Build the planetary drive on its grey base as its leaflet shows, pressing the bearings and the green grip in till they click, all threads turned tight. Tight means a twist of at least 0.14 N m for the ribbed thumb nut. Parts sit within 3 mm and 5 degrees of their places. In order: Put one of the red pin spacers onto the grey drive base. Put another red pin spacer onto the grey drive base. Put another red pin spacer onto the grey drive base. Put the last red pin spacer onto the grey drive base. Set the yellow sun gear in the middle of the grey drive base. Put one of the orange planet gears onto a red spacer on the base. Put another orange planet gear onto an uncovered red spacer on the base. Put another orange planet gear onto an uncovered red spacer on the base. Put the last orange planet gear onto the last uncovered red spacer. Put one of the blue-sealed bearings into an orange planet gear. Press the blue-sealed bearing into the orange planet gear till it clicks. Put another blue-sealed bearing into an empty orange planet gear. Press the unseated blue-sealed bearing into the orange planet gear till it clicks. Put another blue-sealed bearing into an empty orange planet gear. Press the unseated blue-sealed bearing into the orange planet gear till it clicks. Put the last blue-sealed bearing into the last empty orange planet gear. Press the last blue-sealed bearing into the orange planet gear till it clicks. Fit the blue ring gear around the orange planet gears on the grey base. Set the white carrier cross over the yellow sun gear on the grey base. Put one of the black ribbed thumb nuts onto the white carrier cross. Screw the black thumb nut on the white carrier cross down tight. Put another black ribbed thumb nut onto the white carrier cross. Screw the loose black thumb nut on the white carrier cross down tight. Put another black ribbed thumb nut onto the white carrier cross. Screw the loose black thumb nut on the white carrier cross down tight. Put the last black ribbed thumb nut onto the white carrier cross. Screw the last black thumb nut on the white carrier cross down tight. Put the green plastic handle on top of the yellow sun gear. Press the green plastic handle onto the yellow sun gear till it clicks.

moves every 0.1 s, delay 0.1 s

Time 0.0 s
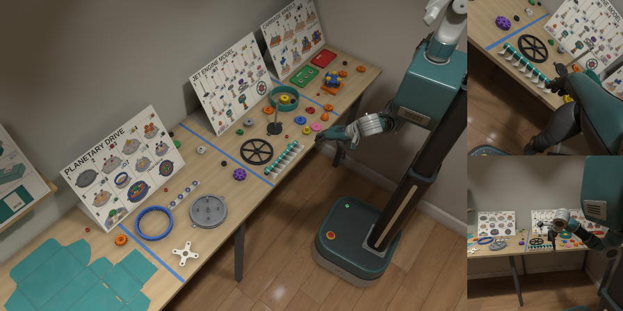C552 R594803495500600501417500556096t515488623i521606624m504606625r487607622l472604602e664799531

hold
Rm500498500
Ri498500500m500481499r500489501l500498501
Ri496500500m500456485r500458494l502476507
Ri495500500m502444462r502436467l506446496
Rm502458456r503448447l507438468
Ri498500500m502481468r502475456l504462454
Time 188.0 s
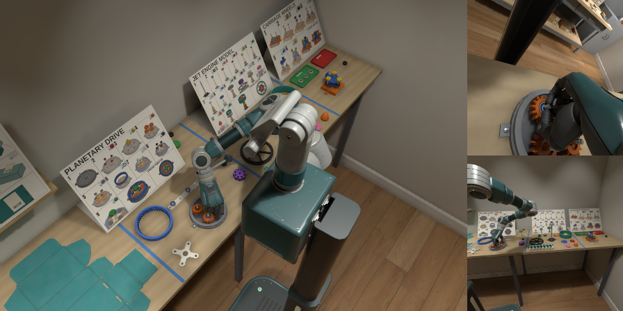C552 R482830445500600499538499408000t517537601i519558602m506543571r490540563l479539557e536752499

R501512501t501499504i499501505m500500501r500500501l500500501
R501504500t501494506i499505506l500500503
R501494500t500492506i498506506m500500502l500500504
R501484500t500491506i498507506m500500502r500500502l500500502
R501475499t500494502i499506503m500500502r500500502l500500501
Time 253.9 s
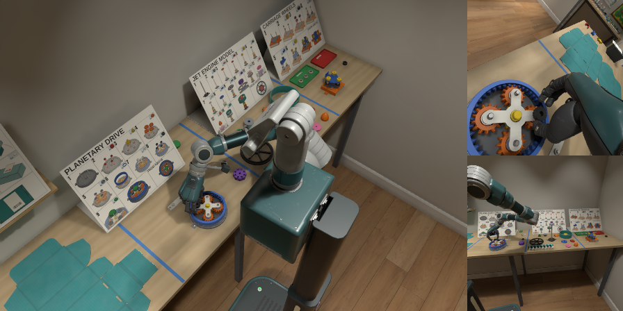C552 R463820443500600500460500408034t515522624i524571626m506571625r490540566l479539560e547766492

R503500479
R496500475t502507500
R485499477500500500500t501512500
R477499485t497517499
R476499501t492515498
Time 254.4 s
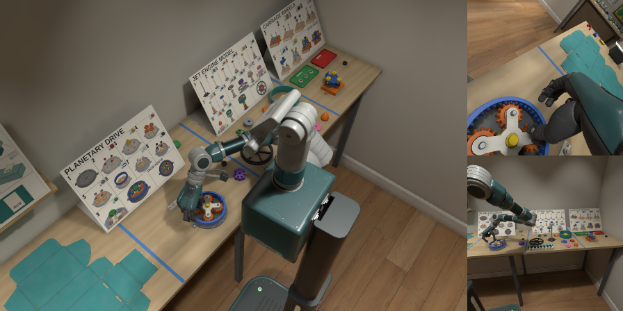C552 R463820434501600500459500409041t522515625i524571626m506571625r490540566l479539560e542769490

R485500515t495505499
R500500522t499498500
R512500521t500495501
R518500512
R518500502
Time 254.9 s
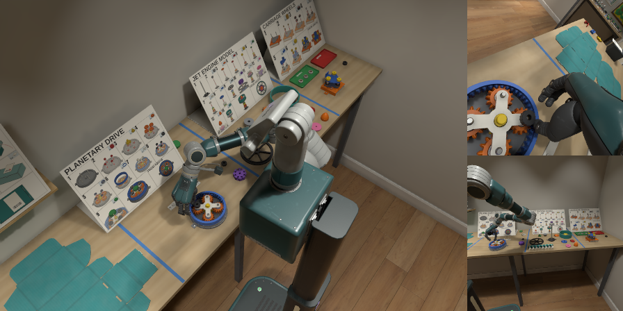C552 R459820442500600500460500409031t514525624i524571626m506571625r490540566l479539560e541768491

R516500493t502499500
R513500486
R505500479t505503500
R495500475t506507499
R484499477t504512499
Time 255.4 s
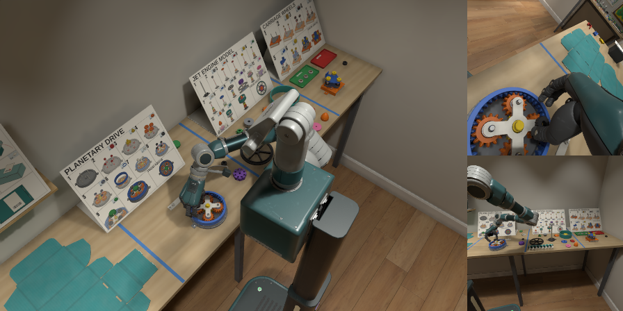C552 R464820438500600501459501409043t516512625i524571626m506571625r490540566l479539560e546767491

R476499485t499515498
R477499501t494512498
R486500515t496502500
R499499521t498497501
R510500521
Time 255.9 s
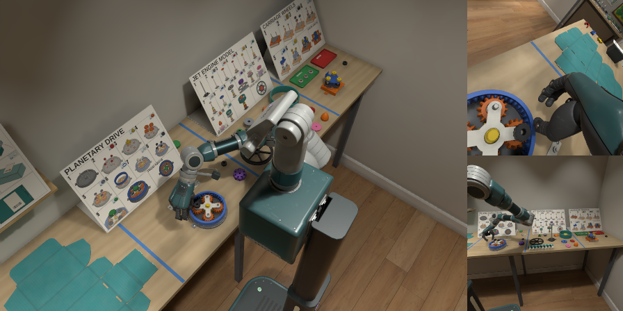C552 R455820438500600500460500408029t516527624i524571626m506571625r490540566l479539560e538769489

R517500512t499497500
R519500502
R517500493
R513500486t503501500
R504500479
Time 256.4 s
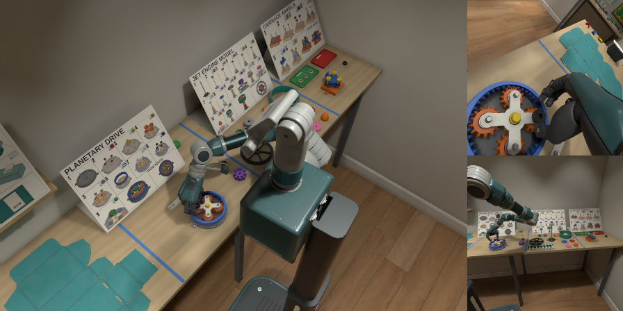C552 R463820442500600500460500409035t512520624i524571626m506571625r490540566l479539560e546767492

R494500475t505507500
R484500477t503512499
R477499485t498516499
R477499502t493513498
R484500515t496504499
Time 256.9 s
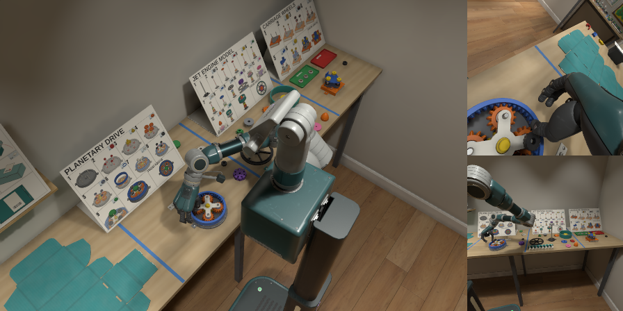C552 R458820433500600500460500409031t518525624i524571626m506571625r490540566l479539560e540770488

R499500521t498498500
R511499521t499495501
R517499513
R518499502
R516500492
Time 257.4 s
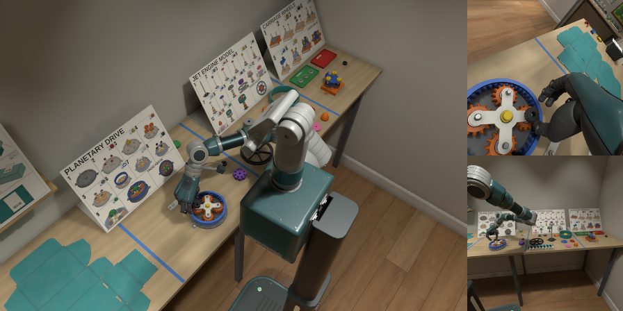C552 R459820443500600500460500409032t514524624i524571626m506571625r490540566l479539560e543768491

R513501486
R504500479t504503500
R495500475t505507499
R485500477t504512499
R477500484t499518498
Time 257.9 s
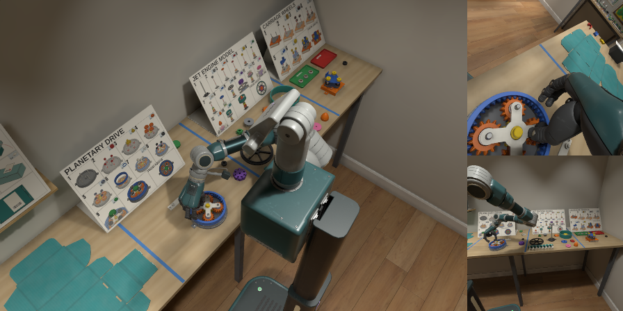C552 R464821436500600500459501409044t521512625i524571626m506571625r490540566l479539560e545769490

R476500501t494515498
R484500515t495505499
R499499521t498498500
R511499521t499495501
R518499513
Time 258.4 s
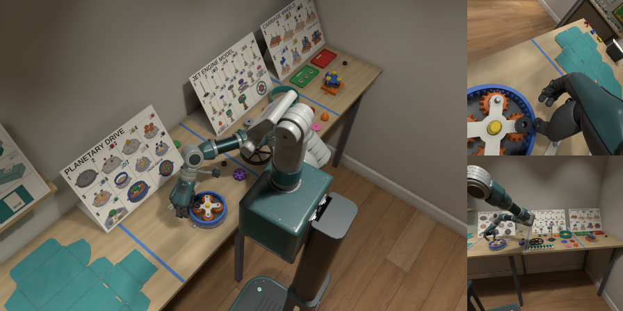C552 R456821440500600500460500408029t515527624i524571626m506571625r490540566l479539560e539770489

R519500502
R516500492
R512500486
R504500479e497502498
R495500474t505506500e488504495
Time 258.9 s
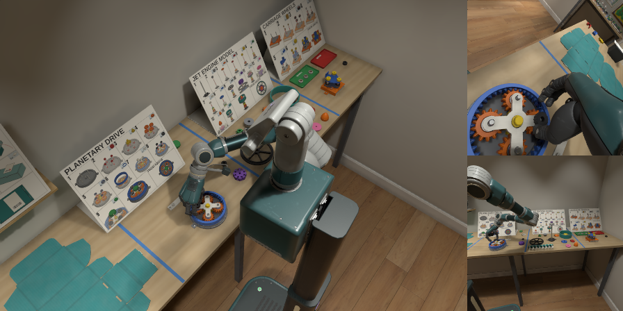C552 R464821440500600501459501409039t512516625i524571626m506571625r490540566l479539560e547768491

R485500477t503512499
R477500485t499516498
R476499501t494514498
R484500514t495505499
R499500521t497498500
